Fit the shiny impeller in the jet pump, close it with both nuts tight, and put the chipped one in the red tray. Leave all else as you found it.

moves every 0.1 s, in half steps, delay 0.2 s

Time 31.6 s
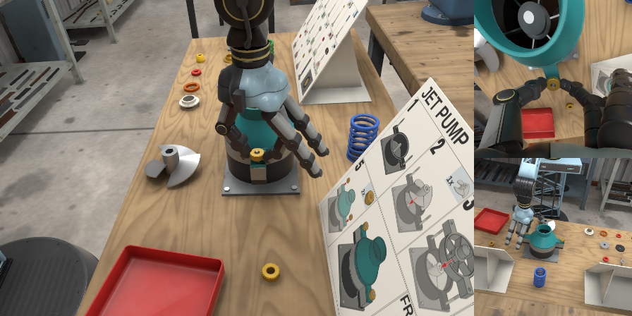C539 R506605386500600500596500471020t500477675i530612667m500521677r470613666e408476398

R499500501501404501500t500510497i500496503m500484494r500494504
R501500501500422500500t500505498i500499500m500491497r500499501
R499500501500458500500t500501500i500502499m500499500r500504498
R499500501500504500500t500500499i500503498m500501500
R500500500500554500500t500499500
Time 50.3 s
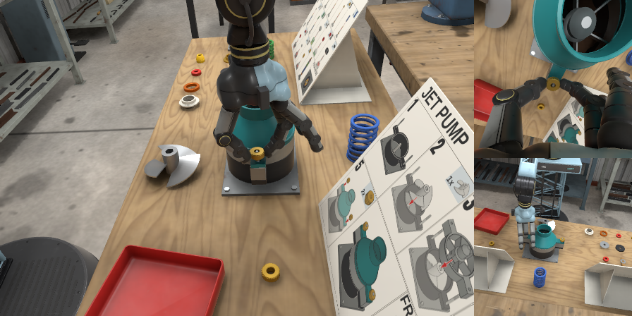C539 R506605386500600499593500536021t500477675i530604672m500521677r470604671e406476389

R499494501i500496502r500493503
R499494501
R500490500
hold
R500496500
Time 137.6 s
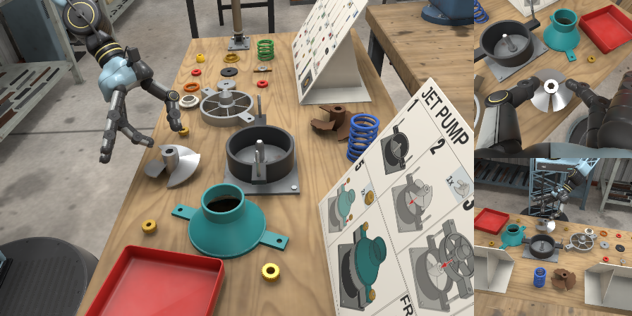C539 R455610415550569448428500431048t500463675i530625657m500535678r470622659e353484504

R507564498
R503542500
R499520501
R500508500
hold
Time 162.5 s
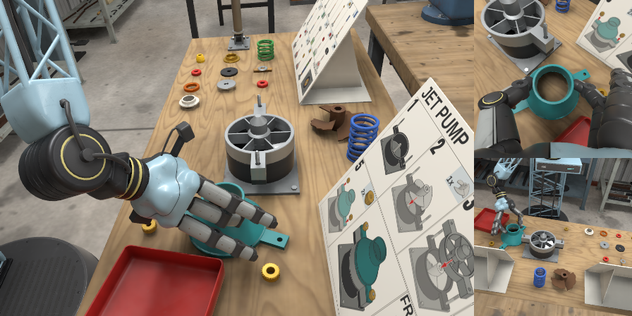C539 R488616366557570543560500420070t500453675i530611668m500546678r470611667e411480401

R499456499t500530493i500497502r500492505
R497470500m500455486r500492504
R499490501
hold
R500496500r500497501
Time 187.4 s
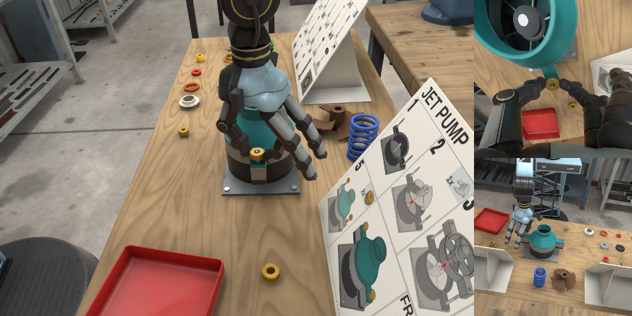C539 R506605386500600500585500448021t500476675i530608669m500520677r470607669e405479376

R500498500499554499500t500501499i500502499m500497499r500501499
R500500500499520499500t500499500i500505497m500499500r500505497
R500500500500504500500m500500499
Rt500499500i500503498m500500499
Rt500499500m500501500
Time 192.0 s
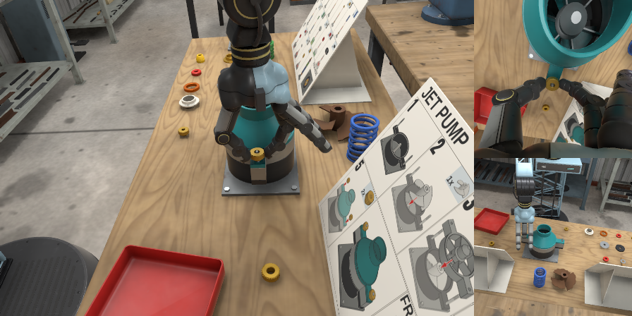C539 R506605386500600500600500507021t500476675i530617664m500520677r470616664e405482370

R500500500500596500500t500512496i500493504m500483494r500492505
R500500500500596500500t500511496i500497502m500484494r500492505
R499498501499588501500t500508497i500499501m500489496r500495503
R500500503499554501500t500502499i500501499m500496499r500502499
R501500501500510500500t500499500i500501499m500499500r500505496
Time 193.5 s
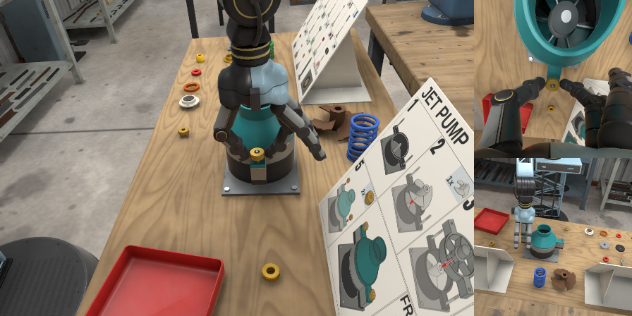C539 R506605386500600500599500512026t500473675i530608670m500523677r470608669e405482370

R500500500500490500500t500505499i500511492m500493499r500511492
R501500501500540500500t500511497i500497502m500484495r500495504
R499500501500576500500t500514495i500492506m500479492r500492506
R500498500500590500500t500514495i500492506m500483493r500492506
R500498500499592501500i500492506m500482493r500492506e505486532
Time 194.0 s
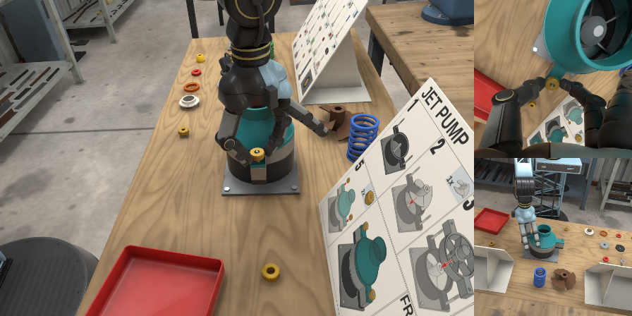C539 R506605386500600500592500539023t500474676i530621660m500520677r470622660e404484366

R500498500499594501500t500513496i500492505m500483494r500492505
R500498500500596500500i500492505r500492505
R499498501500596500500i500492505r500492505
R499498501500596500500t500512496i500492505m500484494r500492505e502488535
R500498500500588500500t500508497i500495503m500489496r500495503
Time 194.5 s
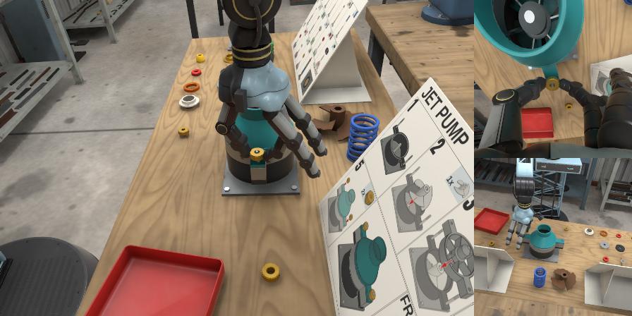C539 R506605386500600500589500455021t500476675i530608669m500520677r470608669e405479376

R500498500499554499500t500502499i500502499m500496499r500501499
R501498501499520499500t500499500i500505497m500499500r500505497
R501500501500504500500t500499500m500500499
R500500500t500499500i500503498m500500499
Rt500499500m500500499
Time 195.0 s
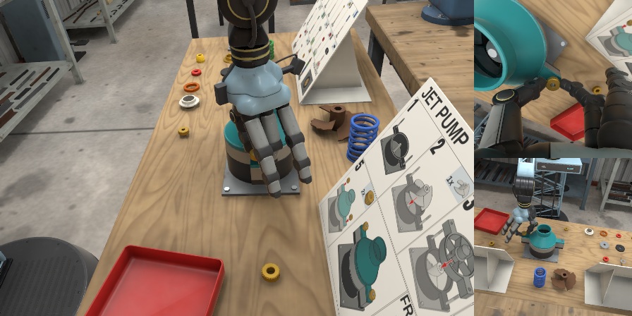C539 R506605386500600500548500412023t500475675i530604672m500522678r470604672e406477383

Rt500499500r500501499
R500500500500490500500t500499500
R500500500500456500500
R500500500500420500500
R500500500500406500500e496514458
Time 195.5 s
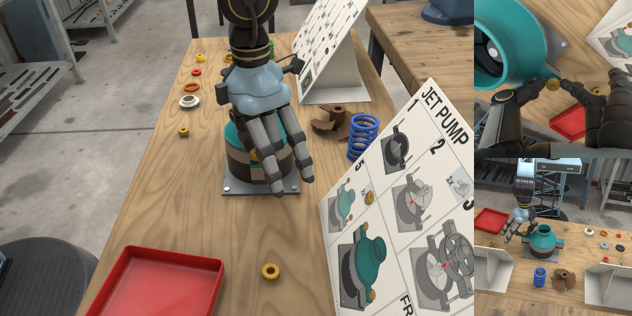C539 R506605386500600500553500415026t500474676i530607670m500523677r470607670e406477382

R499500501500404500500
R497500500500404500500
R500500500500406500500
R500500500501408501500
R500498500501410501500e496518461
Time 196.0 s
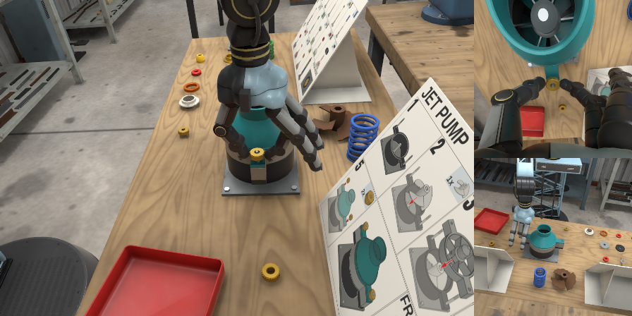C539 R506605386500600500599500486026t500473676i530607670m500523677r470607670e405480373

R500500500500418500500t500502500i500517487m500501501r500518487
R500502500500448500500t500501500m500502501r500517487
R500500500500488500500t500506498i500511492m500493498r500511492
R500498500500538500500t500511497i500496503m500485495r500496503
R500500500500576500500t500514495m500480493r500492506
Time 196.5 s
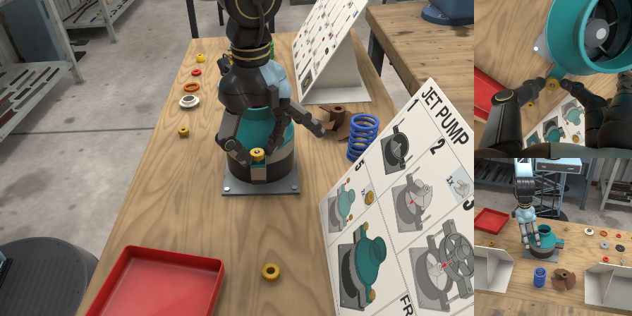C539 R506605386500600500587500550027t500474676i530621660m500524677r470621660e404484365

R501500501500592500500i500492506r500492506e502486530
R500498500500594500500t500514495i500492506m500481493r500492506
R500498500500592500500i500492505r500492505
R499498501500592500500i500492505r500492505
R500498500500592500500i500492505r500492505
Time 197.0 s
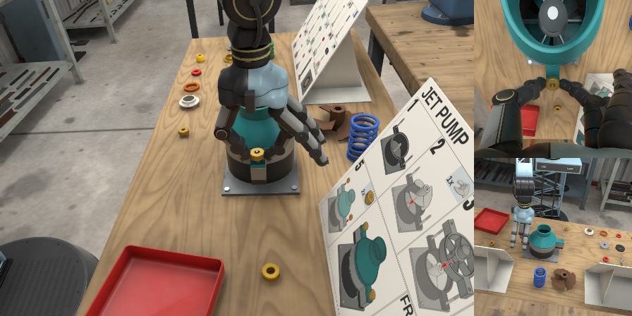C539 R506605386500600500598500480021t500476675i530612667m500520677r470612666e405481371

R500500500499594501500t500513496i500492505r500492505e504490534
R500498500499590501500t500510497i500495503m500486495r500495503
R500498500500558500500t500503499i500501499m500495499r500501499
R499498501500516500500t500499500i500505497m500501500r500505497
R499500501500464500500
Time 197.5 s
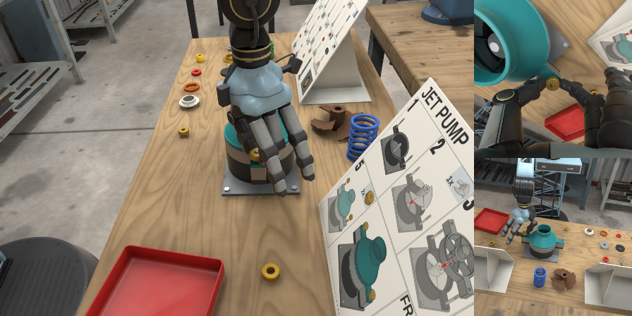C539 R506605386500600500551501414021t500476675i530601673m500521677r470602673e406478381

R500500500500424500500t500499500
R500500500500406500500m500500499
R500500500500402500500t500499500e494514456
R500500500500404500500
R499500499501406499500m500499500
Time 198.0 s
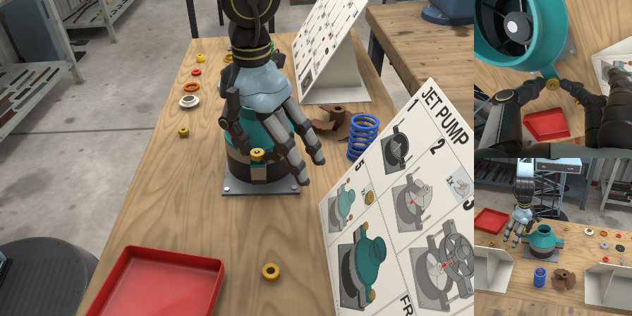C539 R506605386500600500587500451025t500474675i530606670m500523677r470607670e406479378

R499500501501408499500
R500500500500408500500
R501500499501414501500t500501500i500518486m500502501r500518487e499520466
R500500500501446501500t500499500
R500500500500486500500t500505499i500513490m500494499r500512491
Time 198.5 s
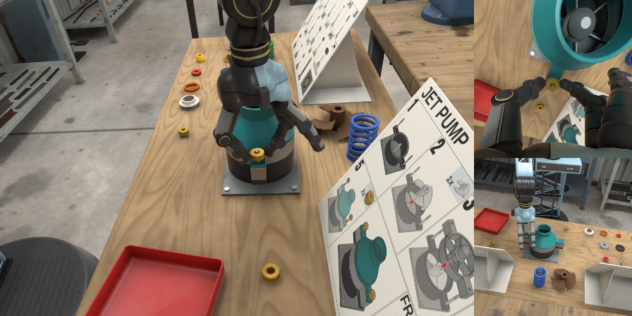C539 R506605386500600500594500535026t500474676i530607670m500523677r470607670e404482368

R500500503500534500500t500510497i500498502m500485495r500499501
R501500501500572500500t500514495i500494505m500480492r500493506e502488524
R500500500500590500500i500492506m500482493r500492506
R500500500499594501500t500514495i500492506m500482493r500491507
R500498500499592501500i500492505r500493505e502486535
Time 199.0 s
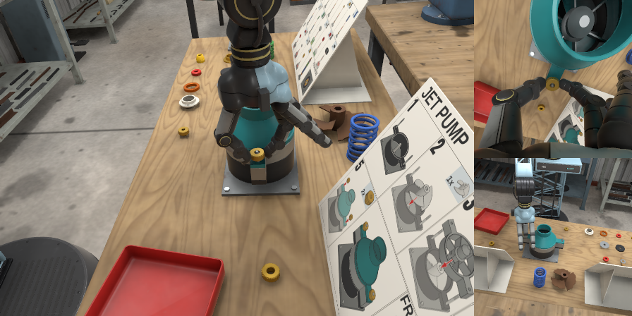C539 R506605386500600500599500517021t500475675i530618663m500520676r470618663e405483367

R500498500500592500500i500492505r500492505
R500498500499592499500i500492505r500495504
R500498500499594499500i500492505r500494503
R499498501500592500500t500511497i500495503m500485495r500496503e502490532
R500498500500562500500t500504499i500501499m500494498r500499500
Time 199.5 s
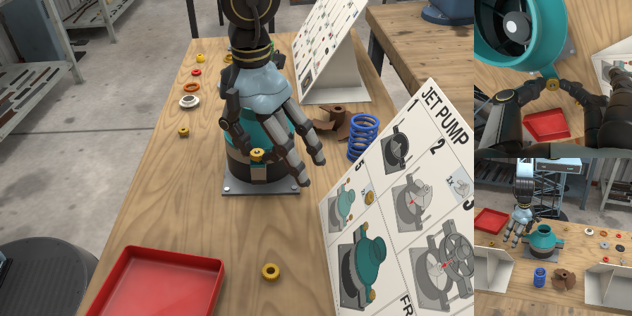C539 R506605386500600500577500436021t500476675i530606670m500520676r470608670e406479377

R500498500500520500500t500499500i500505497m500499500r500503498
R499498501500468500500t500499500m500500499
R500500500500428500500t500499500m500500499
R500500500500408500500m500499499
R500500500500402500500e496514458
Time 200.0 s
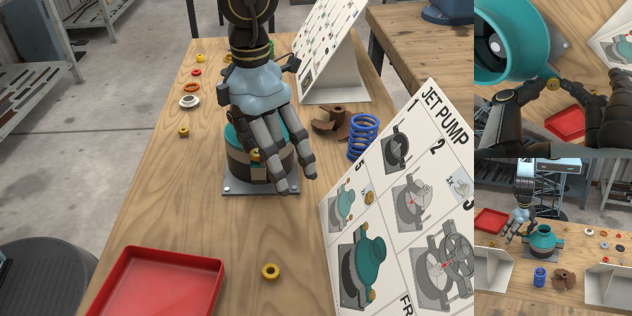C539 R506605386500600500563500422024t500475675i530607669m500523677r470607670e406478381

R500500500500404500500
R499500499500406500500t500500499
R500500500500408500500
R500500500500408500500
R500500500501412501500t500498501i500517488m500502502r500517487e499520460
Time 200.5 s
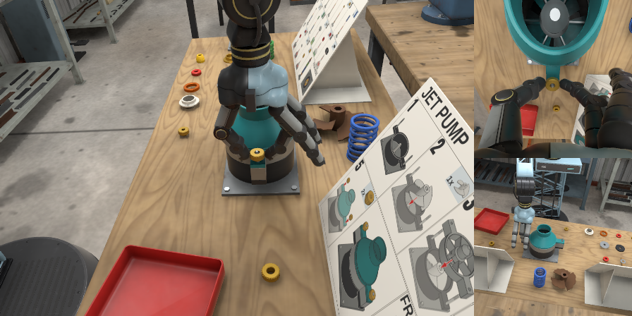C539 R506605386500600500600500500025t500474675i530608669m500522677r470608670e405481371

R499500499501442501500
Rt500503500i500511491m500495499r500512491
R500500503500528500500t500510497i500498501m500485495r500498501
R500502503500570500500t500515495i500492506m500478491r500493506
R500500500500590500500i500492506m500481493r500492506
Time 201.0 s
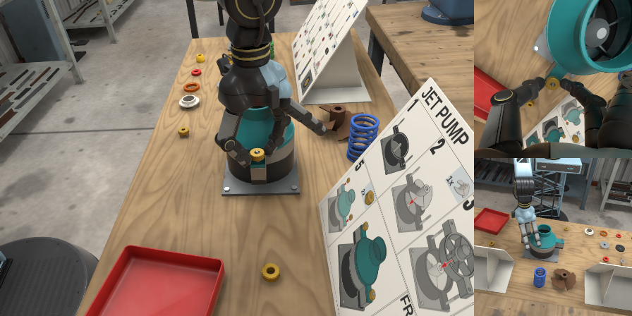C539 R506605386500600500588500548025t500473676i530622659m500522677r470623658e404484364

R500498500500594500500t500514496i500492506m500481493r500492506e501484534
R500500500499592501500t500513496i500492505r500492506
R500498500499592501500i500492505r500492505
R500498500499592499500i500492505r500492505e502486535
R499500499499594499500t500512496i500492505m500481493
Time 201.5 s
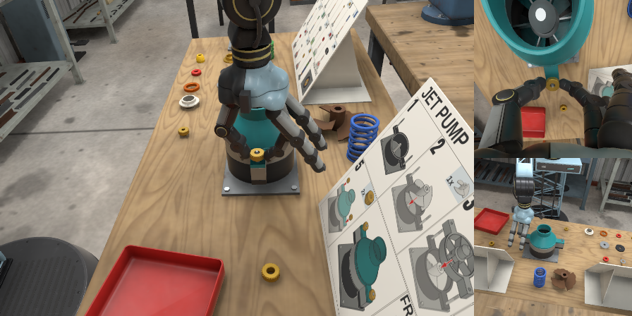C539 R506605386499600500595501468021t500476675i530610667m500520677r470611668e405481373

R499500499500594500500t500510497m500485495r500495503
R499498501500566500500t500504499i500500499m500493498r500499500
R499498501500528500500t500499500i500505497m500499500r500503498
Rm500500499
Rt500499500
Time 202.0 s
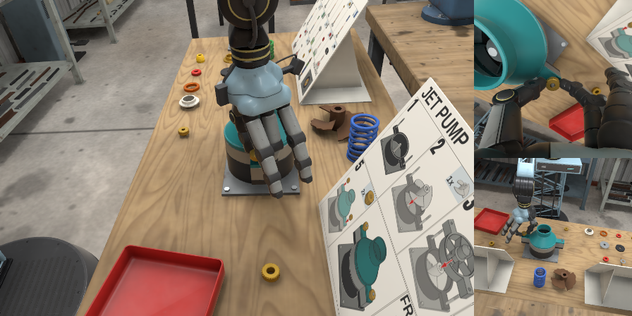C539 R506605386500600500548500412023t500476675i530603672m500521678r470603672e406478382

R500500500500500500500t500499500m500500499
hold
R500500500500498500500
R500500500500468500500m500499500
R500500500500428500500e498508468
R500500500500408500500m500498500
R500500500500404500500
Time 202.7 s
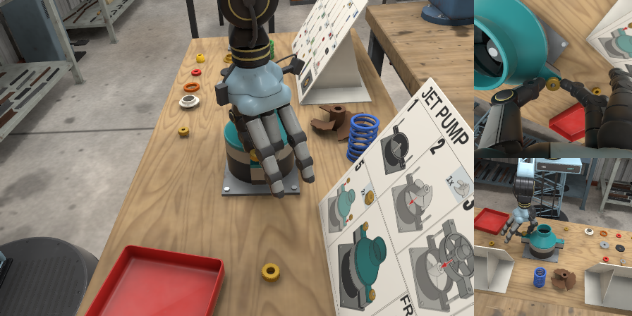C539 R506605386500600500555500417026t500474675i530608669m500523677r470607670e406478382

R499500501500404500500m500499500
R500500500500406500500e496516458
R499500499500408500500
R500500500501408501500
R499498501501410501500t500499501i500517488m500501501r500516488
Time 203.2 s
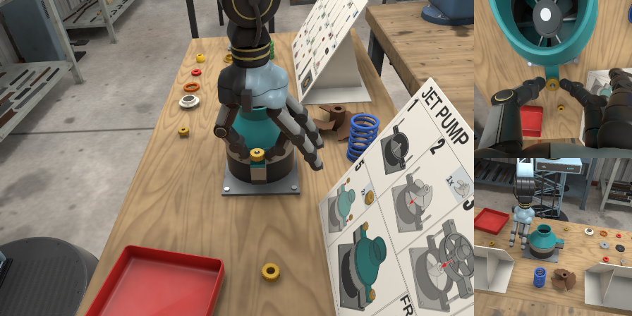C539 R506605386500600500599500490026t500474675i530608669m500522677r470607670e405481372

R500500500500438500500t500501500m500499500r500517487
Rt500506498i500510493m500491497r500511492
R501500501500524500500t500513496i500497502m500482494r500496503
R500500500500566500500t500514495i500492507m500479492e502492518
R500498500500588500500t500514496i500492506r500492506
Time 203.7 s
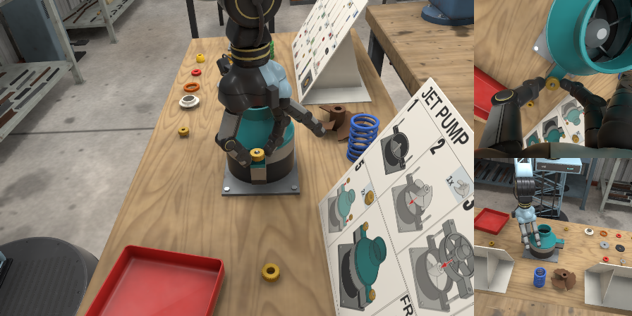C539 R506605386500600499587500550025t500474676i530623659m500522677r470622659e404484365

R500500500500594500500i500492506r500492506
R500500500500594500500t500513496i500492506m500482493r500492505
R500498500500592500500t500512496i500492505m500483494r500492505
R500498500500592500500t500511496i500494504r500492505e502488532
R499500501500594500500i500497502m500484494r500492505
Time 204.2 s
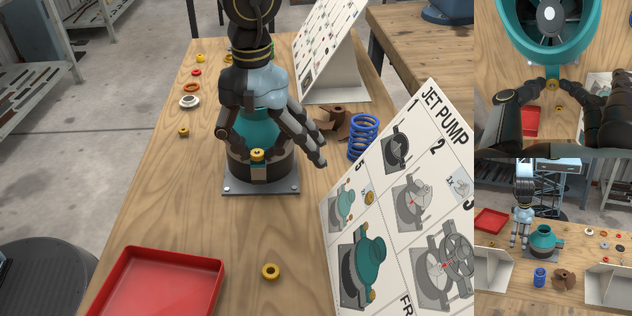C539 R506605386500600500597500477021t500476675i530611668m500520677r470610668e405481373

R499500501499594501500t500509497i500497502m500486495r500493504
R499498501499568501500t500504499i500499501m500494498r500499500
R499498501500530500500t500499500i500500499m500499500r500505497
R500498500500480500500m500499500
R500500500500434500500t500499500i500502498m500500499e496508469
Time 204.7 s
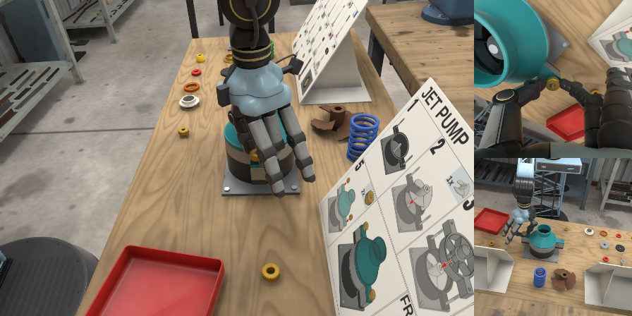C539 R506605386499600500551501414022t500476675i530605672m500521677r470600674e406478382

R500500500500408500500t500499500i500505497m500500499
R499500499500402500500t500498500i500507495
R499500501501404499500i500505497
R499502501501406499500i500505497e496514458
R500500500500408500500t500501500
